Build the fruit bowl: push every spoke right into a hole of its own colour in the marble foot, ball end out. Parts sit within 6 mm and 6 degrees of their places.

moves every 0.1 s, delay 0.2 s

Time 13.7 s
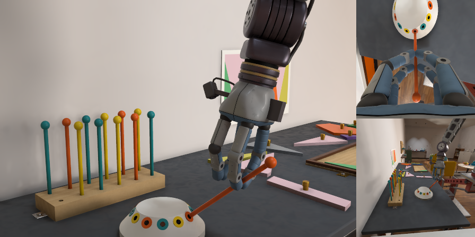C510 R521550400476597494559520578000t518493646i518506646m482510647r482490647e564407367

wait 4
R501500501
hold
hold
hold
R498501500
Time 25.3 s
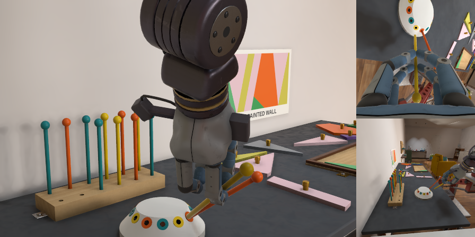C510 R511546380512584554534446577000t518495646i518508646m482510647r482491647e542408336

R493510511501501500500
R495508509
R496505506
hold
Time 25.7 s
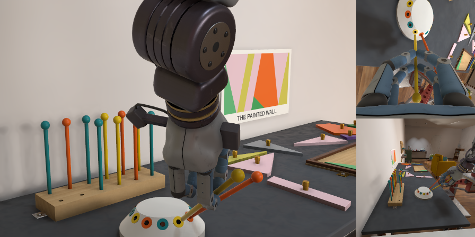C510 R508550384512583555535445576000t518495646i518508646m482510647r482491647e537411339

hold
R500500500
hold
Rt500503499
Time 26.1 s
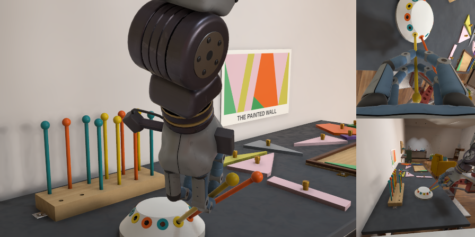C510 R507551385512583555535445576000t518495646i518508646m482510647r482491647e537412340

R500501501
R500502502500499500500
R499503504
R498504505
R496507507
R494509508
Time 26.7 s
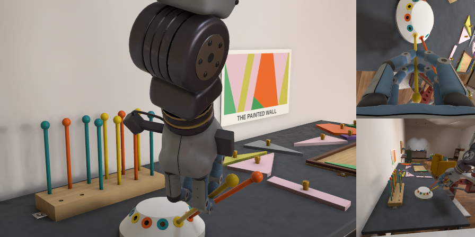C510 R507551386512583555535445576000t518495646i518508646m482510647r482491647e536413341

R494508508
R496506507
R497504505
R498503503
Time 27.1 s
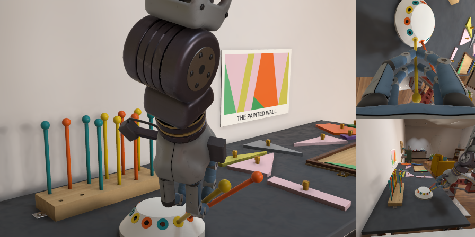C510 R505555389512583555535445576000t518495646i518508646m482510647r482491647e532415344

hold
Rt500502499
hold
hold
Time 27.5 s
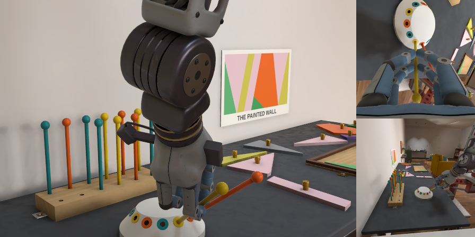C510 R505556390512583555535445576000t518495646i518508646m482510647r482490647e532416344

Rt500501499i500498498m500493497r500506497
Rt500496500i500502500m500499499r500501499
Rt500490500i500508500m500505499r500495499
Rt500489500i500509501m500507499r500493499
Rm500507500r500493500
Ri500503500m500504500r500496500
Ri500501500
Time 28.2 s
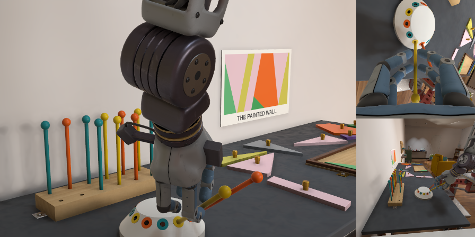C510 R504556391512583555535445576016t518484646i518516646m482515646r482485646e532416344

Rt500500501
R497496498
R491488496
R486482494500497499500
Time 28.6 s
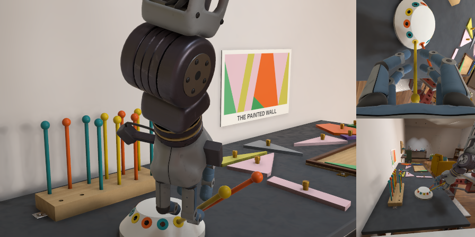C510 R504555390512583555535445576017t518483647i518516646m482517646r482483646e532416344

R483479495499492496500
R481479498498484491500
R479479502497477487500
R476483506497472485500
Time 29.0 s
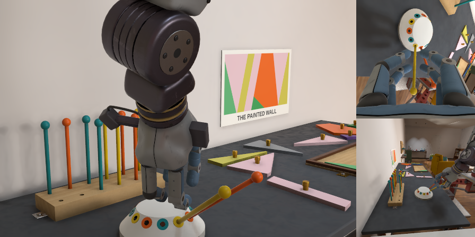C510 R498547389511583555522444580017t518483647i518516646m482517646r482483646e536412341

R471488510497470484500
R466492514497470484500
R463495516497470485500
R461496518497470486500
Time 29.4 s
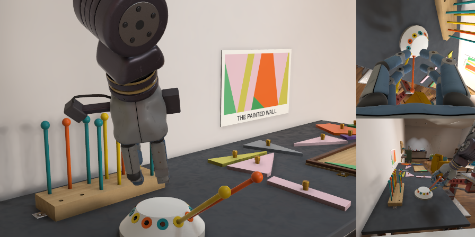C510 R486542392507584554477448582017t518483647i518516646m482517646r482483646e535413341

R459497519497470486500
R459498521498470486500
R459498522499470487500
R460499523499470488500
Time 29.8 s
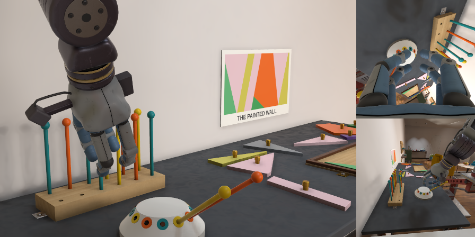C510 R469541400502585552436461566017t518483647i518516646m482517646r482483646e530418346

R461499523499470488500
R463499525500469487500
R464499525501469487500
R468501526502469487500
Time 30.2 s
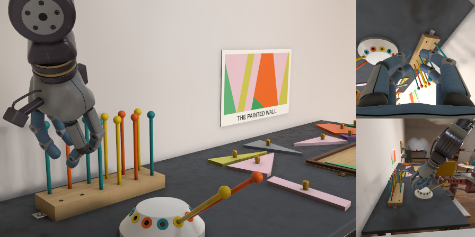C510 R453540410495587550408476533017t518483647i518516646m482517646r482483646e524426351

R473504527502470487500
R478509527501474488500
R484513527501481490500
R490515525501488494500
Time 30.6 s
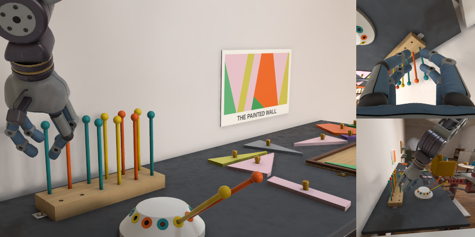C510 R441542421491587548400494493017t518483647i518516646m482517646r482483646e518435358

R494513519
R497509513
hold
R500501501
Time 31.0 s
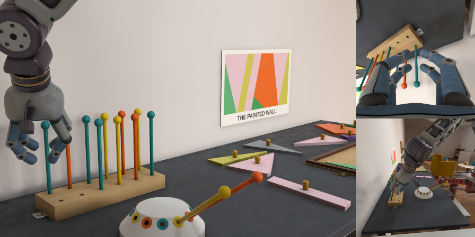C510 R438547429491587548402500482017t518483647i518516646m482517646r482483646e515442363

hold
hold
hold
R499504505500500499500
R497509510
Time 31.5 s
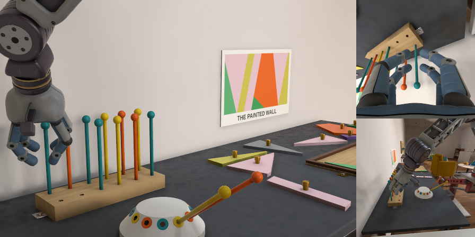C510 R438547429491587548402500482017t518483647i518516646m482517646r482483646e515442363

R497513515500500499500
R496511515
R497511514500500499500
R498508510
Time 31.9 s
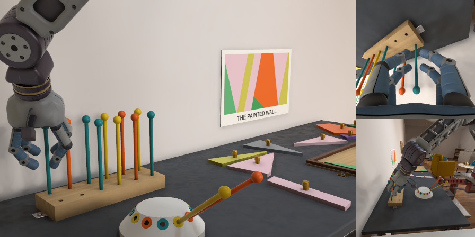C510 R437552434492588548402501482017t518483647i518516646m482517646r482483646e513448366

R499505507
R499502503
hold
R500501500
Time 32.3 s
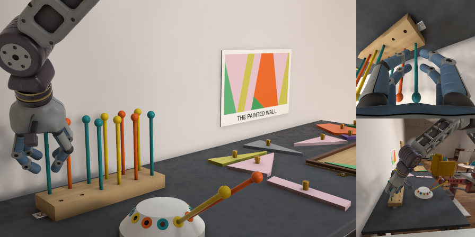C510 R436554437493588548402502482017t518483647i518516646m482517646r482483646e512451368

Rt500503499i500499500m500499500r500501500
Rt500506499i500496500m500495500r500504500
Rt500506500
Ri500496500m500495500r500504500
Rt500504500i500496500m500495500r500504500
Rt500505500i500496500m500495500r500504500
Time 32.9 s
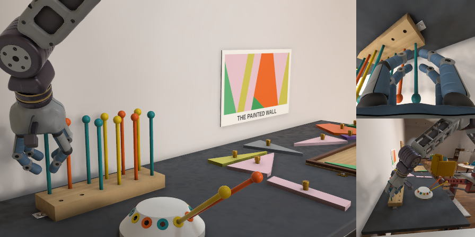C510 R436554437493588548402502482009t518489646i518513646m482513647r482486646e512451368

Rt500505500i500496500m500495500r500504500
Rt500504500i500495500m500500499r500499500
R500499500i500495500m500500499r500500499
R500496500t500501500i500497500m500498499r500502499
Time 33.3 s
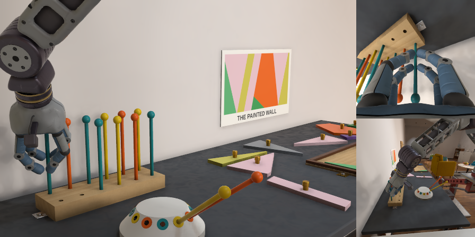C510 R436554437493588548402502482000t518494647i518509646m482510647r482488647e512451368

R500492500t500504498i500495497m500492497r500508497
R500484500i500496497m500492498r500507498
R500478500m500493498
R500475500
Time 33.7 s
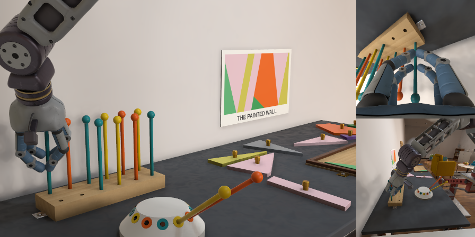C510 R436552437493588548402502482000t518495647i518507647m482509646r482489646e513449368

R500478500
R500485500
hold
hold
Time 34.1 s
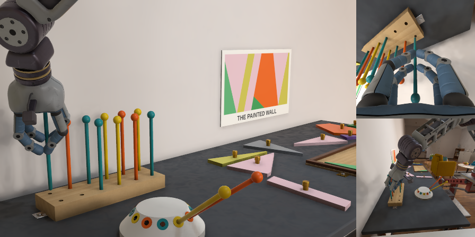C510 R436543437493588548402501482000t518495646i518508646m482509647r482488647e515445367

hold
hold
hold
hold
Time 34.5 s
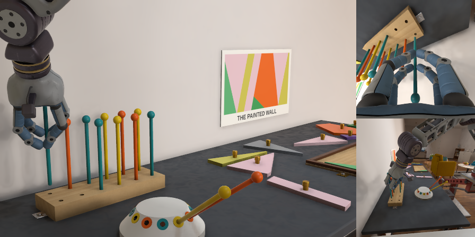C510 R436542437493588548402502482000t518495646i518508646m482509647r482488647e515445367

R501492498500498498500
R501485494499495495500
R502483487499490489500t500502499
R503489480498484483500
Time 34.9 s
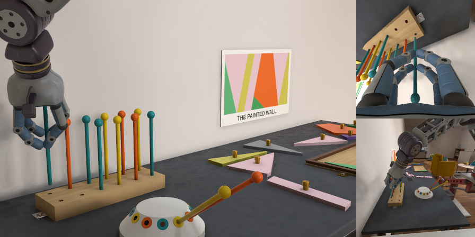C510 R436540437493588548402503480000t518495646i518508646m482509647r482488647e516444366

R505493475496479479500
R506495474493477477500
R505496473490475477500i500497499
R504497474488475479500
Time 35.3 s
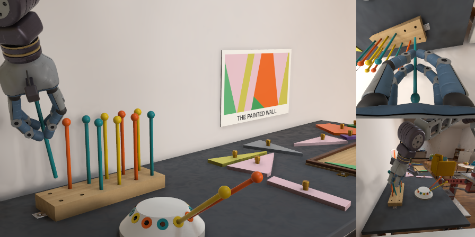C510 R438536428504590543413525457000t518495646i518508646m482509647r482488647e514443362

R505497475486474481500
R507500476484474482500
R511503480483474482500
R515508484484475482500
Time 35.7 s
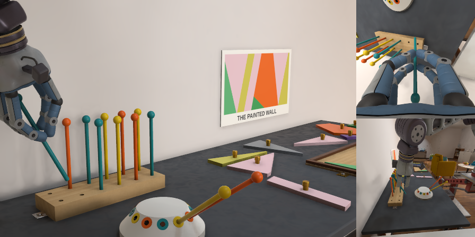C510 R441535417518594531444535425000t518495646i518508646m482509647r482489647e511447361

R520512490485478484500
R523516495487482486500
R522515499491489491500
R518515500496495496500
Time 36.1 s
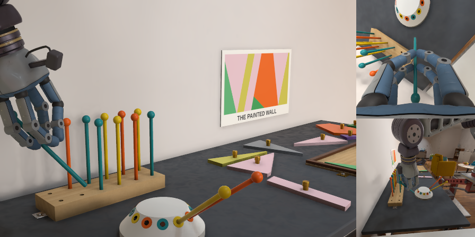C510 R448538411532593517480524405000t518495646i518508646m482509647r482489647e510451362

R514511501
R510508501
R506503500
R502501500
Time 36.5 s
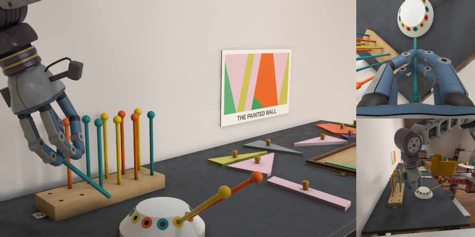C510 R455544411536592515489520403000t518495646i518508646m482509647r482489647e511449363

R500500500
hold
Rt500503499i500496499
hold
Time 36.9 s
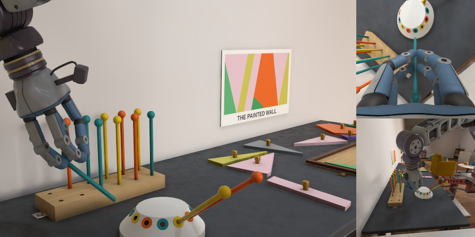C510 R456544411536592515488520403000t518495646i518508646m482509647r482489647e512448363

R502503500500500499500i500496498
R506507500500500497500
R510510500500501497500i500496498
R512511500500501497500
R511509500
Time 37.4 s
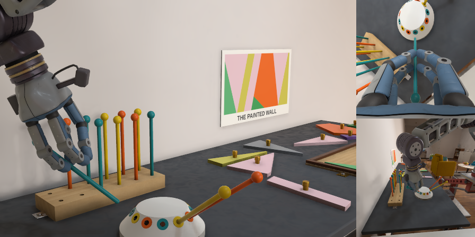C510 R458547411539591514489520403000t518495646i518508646m482509647r482489647e511449364

R507507500
R504503500
hold
Rt500502499
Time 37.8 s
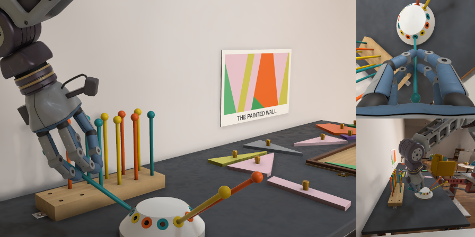C510 R462550411540590514488520403000t518495646i518508646m482509647r482489647e512449364

R500500500
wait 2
R501501500
R502501500
R503502500
